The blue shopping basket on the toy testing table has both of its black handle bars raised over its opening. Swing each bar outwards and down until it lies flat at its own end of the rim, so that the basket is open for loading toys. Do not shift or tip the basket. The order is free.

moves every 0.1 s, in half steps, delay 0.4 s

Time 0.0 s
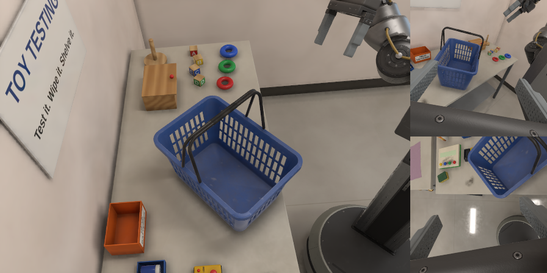C552 R563629414464581455471537588110e591602504 L623625309433523570572499569110e710656244

hold
R493504508
R479510521500500500484e498518510
R458522538e507532521
R439538556500500500485e522544530
R434546562502492504500e533550534
R437548561503480512489e541552534
R445546553504472518500e530558533
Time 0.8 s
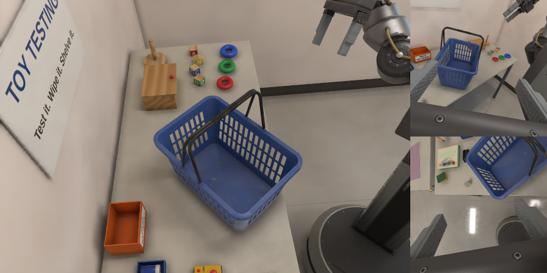C552 R560630417464582455471537588094e590604505 L624625309433523570572499569110e710656244

R453546547505468520490e514562527
R457544541505466520500e505560522
R460544538505466520491e505558520
R461544535505466520500e511544515
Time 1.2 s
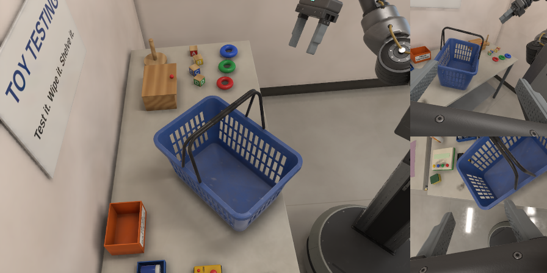C552 R547640429465580452461535585070e596614511 L623625309433523570572499569110e710656244

R465546533505466520490e517530510
R468546532505466520500e517526510
R470546531503468521492
R468548527503466521500
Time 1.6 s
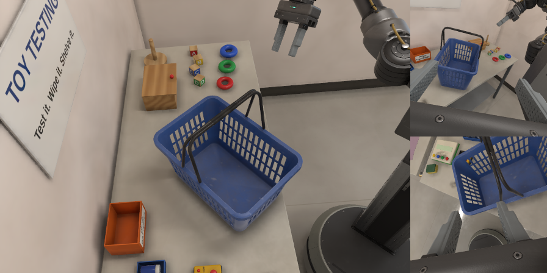C552 R538649437467577445437526573051e597627516 L623625309433523570572499569110e710656244

R468552525505466520500
R469554523505466520500
R471556519504466518500
R475560513504466518500
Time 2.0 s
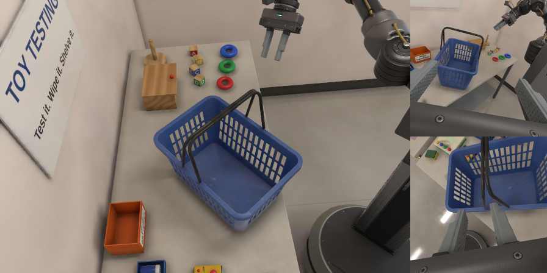C552 R531660445471573438416513553033e600635518 L624625309433523570572499569110e710656244

R476566506505468520500
R480566496505468520500
R485564487506470517500
R492554482504476514500
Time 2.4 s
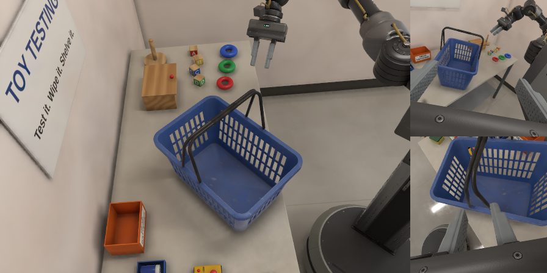C552 R525670448477571434406501534033e598639518 L623625309433523570572499569110e710656244

R497536479501484508500
R501520487500492504500
R502508495e497508499
R502500499501500502500e500506500
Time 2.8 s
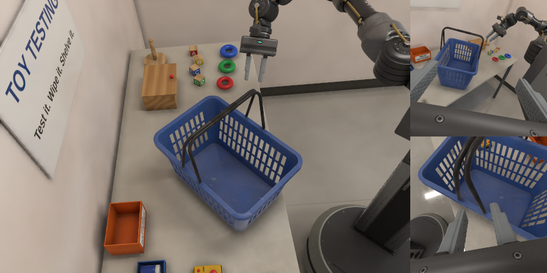C552 R521684447483571431401488511033e593642518 L623625309433523570572499569110e710656244

Re499502498
hold
R501502497
R499512487
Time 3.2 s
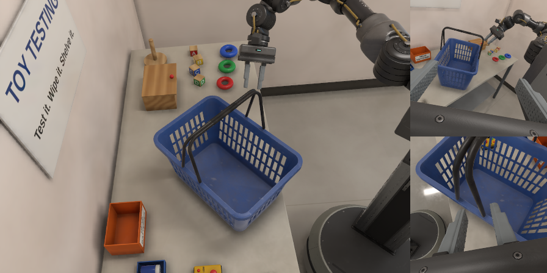C552 R521688445485571431401485506033e591644517 L623625309433523570572499569110e710656244

R496524476500500500494
R494536463
R492542458500500500488
R493536466
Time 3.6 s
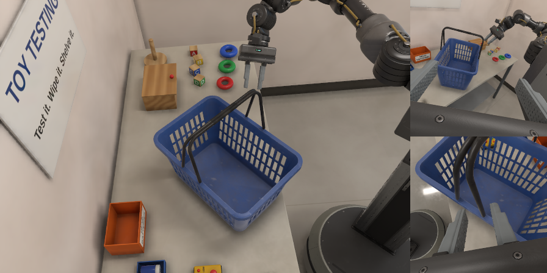C552 R521688444485571431401485506033e591644517 L623625309433523570572499569110e709656244

R495522478
R500510489
hold
hold
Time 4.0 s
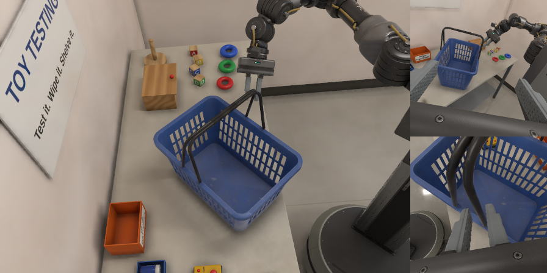C552 R520696437485571431401485506021e586647516 L623625309433523570572499569110e709656244

R500500500500500500487
hold
hold
hold
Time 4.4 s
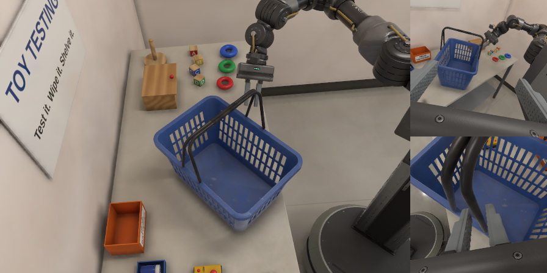C552 R519698435485571431401485506021e584649516 L623625309433523570572499569110e709656244

R499498503499500498500
R496498506492500493500
R491496510485500485497e493512499
R487496515478500481500e491516495
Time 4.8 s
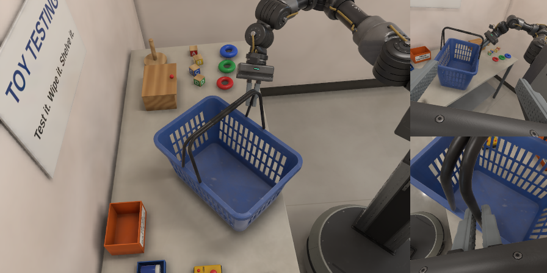C552 R519698435485571431401485506010e584649516 L623625309433523570572499569110e709656244

R485496515477500478500e484512494
R487498515480500480500
R490498511485500487500
R495500504492500493500
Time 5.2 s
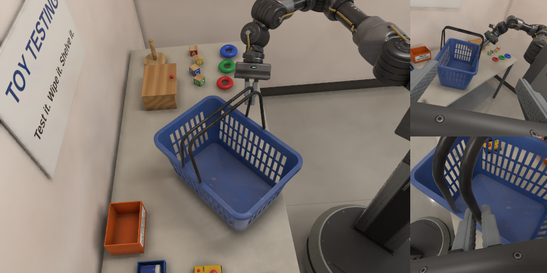C552 R518697436490566426401493507010e584650515 L623625309433523570572499569110e710656244

hold
hold
hold
hold
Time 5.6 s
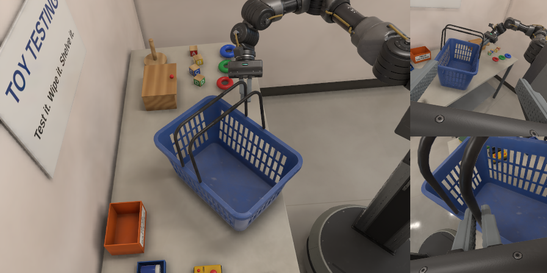C552 R516697439498555417400507507010e581652514 L623625309433523570572499569110e710656244

R500500500
hold
R501500497
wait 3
R499500498500500500520
hold
hold
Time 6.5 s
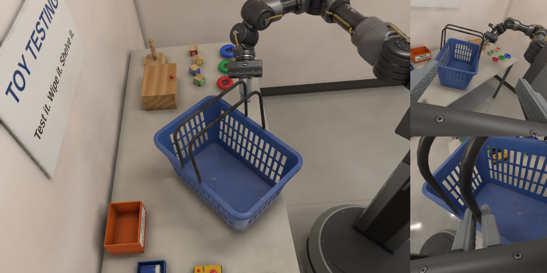C552 R516697439498556417400506507010e581652514 L623625309433523570572499569110e710656244

hold
hold
hold
R502496504
R497484517
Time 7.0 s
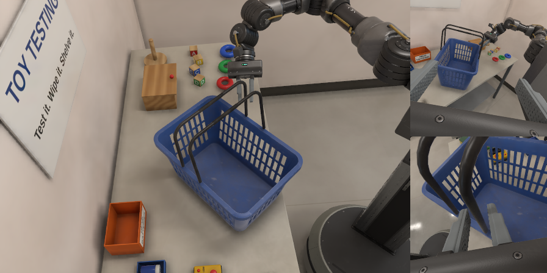C552 R516697439498556417400506507030e580652514 L623625309433523570572499569110e710656244

R490470531499504498506
R478448543501512493500
R465428544501522488500
R454420520500528485500e488482492
R448422491501530482500e468494488
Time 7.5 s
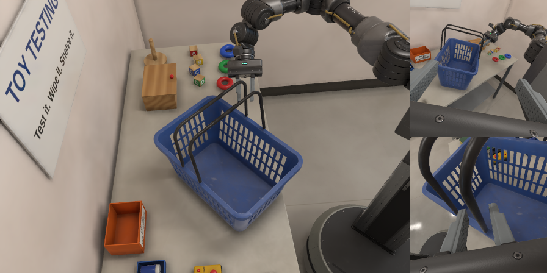C552 R515696440498556417400506507030e581651514 L623625309433523570572499569110e710656244

R443434460501532482500e459498481
R443450442501532482500e452506480
R447462431501532482500
R448470429499534483500
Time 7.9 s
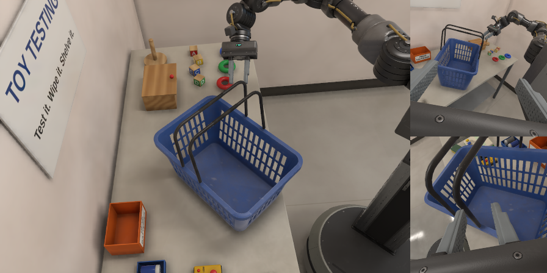C552 R507681447489556418404515523036e578646513 L624625309433523570572499569110e710656244

R449478424499534483500
R449486420501532482500
R446496419502530484500
R446502423501528487500
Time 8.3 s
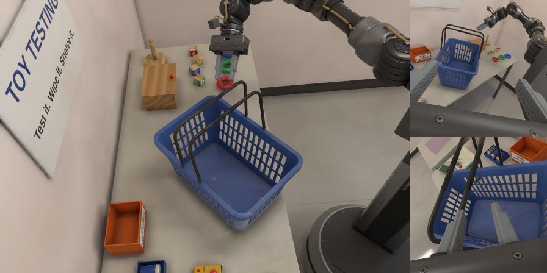C552 R497671437480559422413526541036e571646510 L623625309433523570572499569110e710656244

R456506441500522489500
R472506462499514494500
R489504485
R497500499500502500500
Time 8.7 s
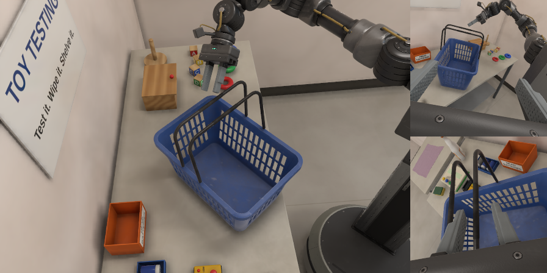C552 R486668421470562428428536560036e557646501 L623625309433523570572499569110e710656244

hold
R502500499
R501500497500500500496
R496508491
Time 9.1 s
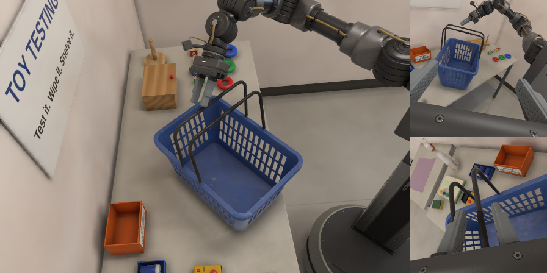C552 R479670412466564431437539567036e550646495 L623625309433523570572499569110e710656244

R492516482500500500492
R491522475
R490520478
R493514485
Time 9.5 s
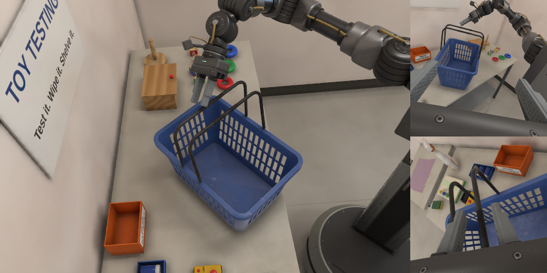C552 R479670412466564431438540568032e549646495 L623625309433523570572499569110e710656244

hold
hold
R503500501500500500484
hold
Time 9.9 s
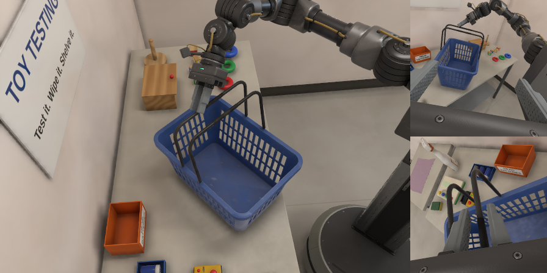C552 R478673408466564431438539568024e547646493 L623625309433523570572499569110e710656244

R500500500
hold
hold
R495500504
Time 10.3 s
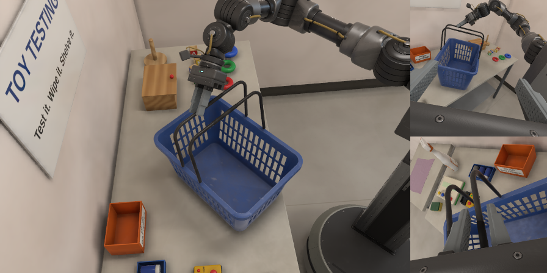C552 R477674407466564431438540568023e547646493 L623625309433523570572499569110e710656244

R486502513500500500497
R474506525498500501507
R461512539
R450522551
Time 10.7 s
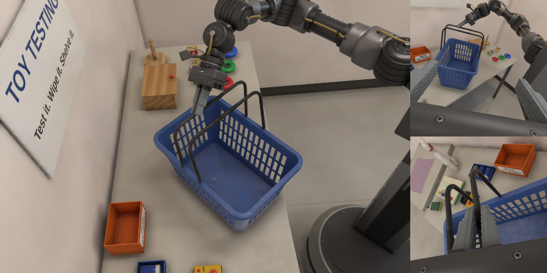C552 R477674408466564431438540568009e547646493 L623625309433523570572499569110e710656244

R446532557
R448540554500502500500
R451546552
R456554548
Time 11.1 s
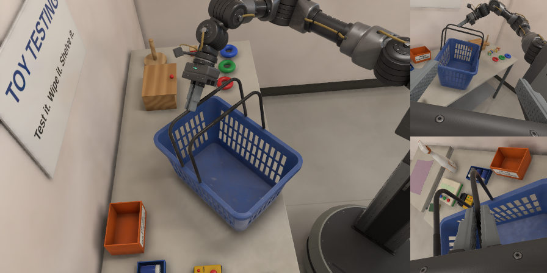C552 R471676414466563430437540567008e547646493 L624625309433523570572499569110e710656244

R459560545500502500500
R463566539
R469572534
R475574527500502500500
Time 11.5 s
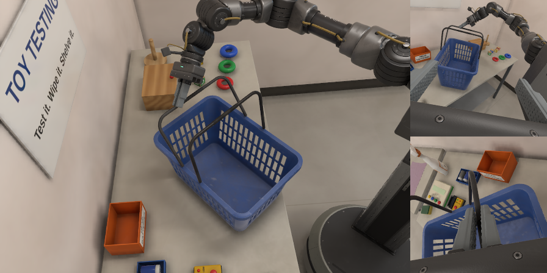C552 R461685425466563430438541567009e545647491 L623625309433523570572499569110e710656244

R481574522500502500505
R489564514
R493552510501500502500
R498538505
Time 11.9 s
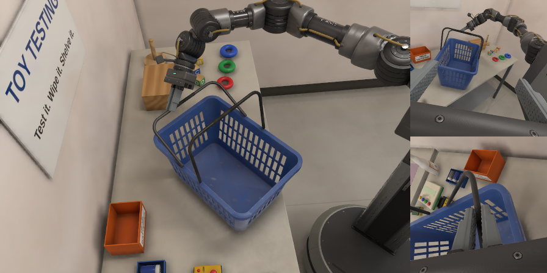C552 R453700433466562429438542567010e542649487 L623625309433523570572499569110e710656244

R499526503
R500516500
hold
hold
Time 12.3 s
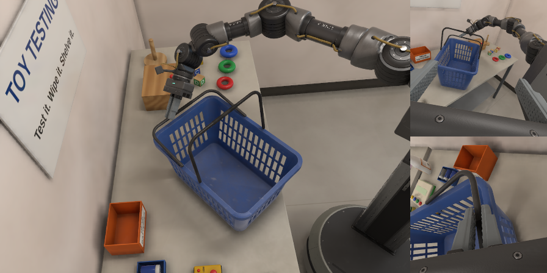C552 R451711436466561429438542566010e541651486 L623625309433523570572499569110e710656244

R502498499500500500526
hold
hold
hold
hold
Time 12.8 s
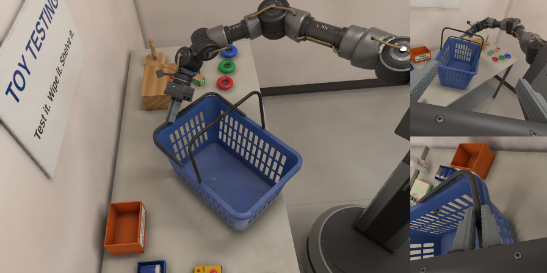C552 R451714436465562429438541567010e540652485 L623625309433523570572499569110e710656244

R500500500
hold
R503490503
R508474507
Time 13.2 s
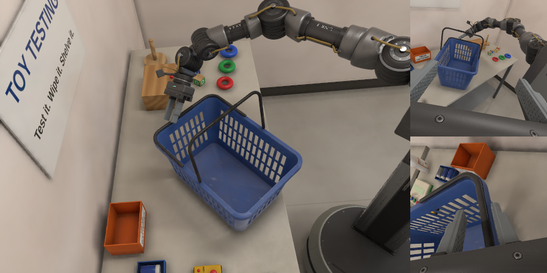C552 R451714436465562429438541567036e540652485 L623625309433523570572499569110e710656244

R520448506
R536424502e530482537
R551410491
R560410478
R565414464502500499500
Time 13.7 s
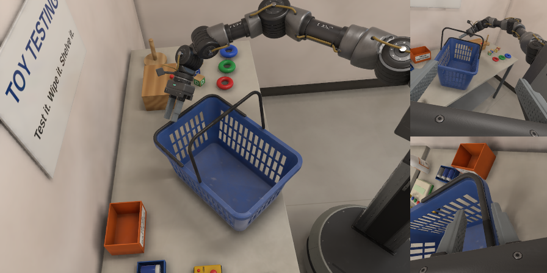C552 R452711436465562429438542567036e541651486 L623625309433523570572499569110e710656244

R567420455
R568428446
R569432439
R568438432e507504506
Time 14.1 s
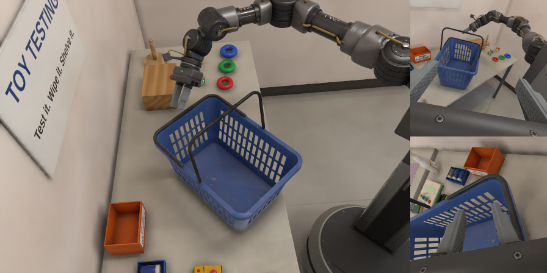C552 R461695434465561429438541567036e549647495 L623625309433523570572499569110e710656244

R568446426
R561460420
R549476423
R534490434
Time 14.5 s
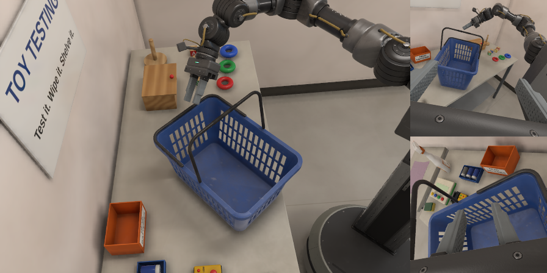C552 R475679424465562430438541567036e555644500 L623625309433523570572499569110e710656244

R520500452500498500500
R509502472
hold
R502500499
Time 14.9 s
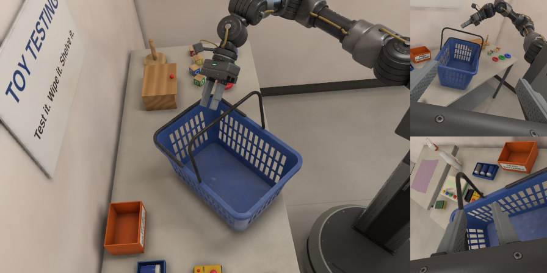C552 R488670406465562430438541567036e552645498 L623625309433523570572499569110e710656244

hold
hold
R494510487500500500496
R488520477500500500488
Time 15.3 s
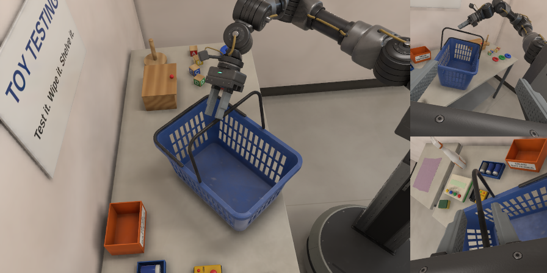C552 R489671401465562430438541567036e551645496 L623625309433523570572499569110e710656244

R486522473
R489518481
R495510489
R499502498500500500500
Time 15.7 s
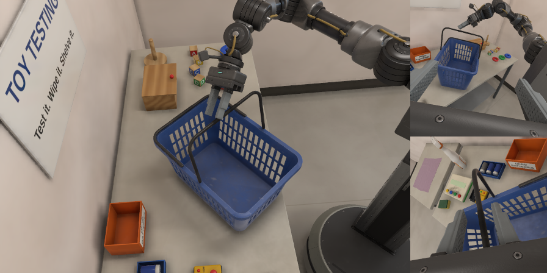C552 R489671401465562430438541567036e550646496 L623625309433523570572499569110e710656244

hold
R503500501500500500484
R500500500
hold
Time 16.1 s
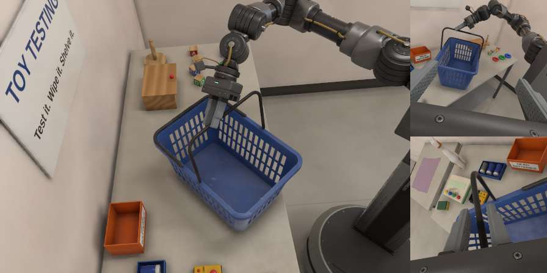C552 R487675396465562430438541567024e548646493 L623625309433523570572499569110e710656244

hold
R501500497
R509498490
R520496480
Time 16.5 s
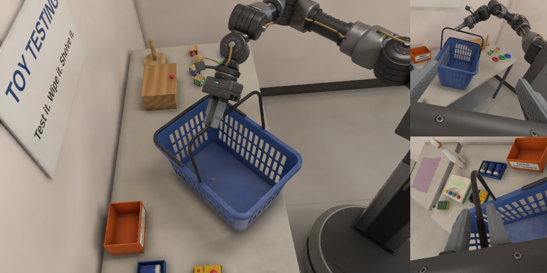C552 R487675397465562430438541567015e548646493 L623625309433523570572499569110e710656244

R534496463502500499500
R548498450
R556504440502498499500
R557512437
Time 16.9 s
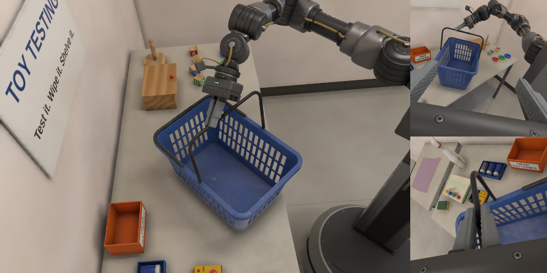C552 R488675395465562430438541567009e547646493 L623625309433523570572499569110e710656244

R559522436502498499497
R558530439502500499505
R555540442
R552546444502498499500
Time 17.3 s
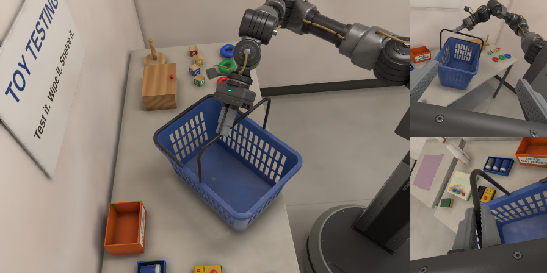C552 R496675387466563431438540567009e544646489 L623625309433523570572499569110e710656244

R548554450
R545562454
R539568461501498497500
R534572467504498498500
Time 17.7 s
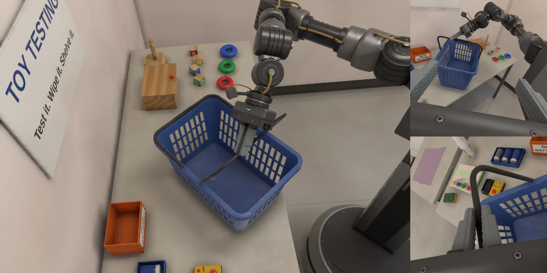C552 R508681374466564431437539568010e537648481 L623625309433523570572499569110e710656244

R525574473e485520472
R520572480
R512560488502500499500
R508552494
